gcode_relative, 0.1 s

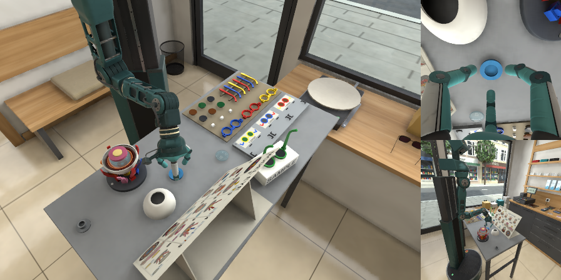R 295 168 44, 0 0 -100, -99 -15 0, 60, tips 0 -38 152, 33 19 152, -33 19 152. Base. Camera 794 261 759, -66 4 -75, 5 100 1

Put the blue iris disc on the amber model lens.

G91 G1 X0.3 Y-0.1 Z-3.7 A0.0 B0.0 C0.0 S59.9
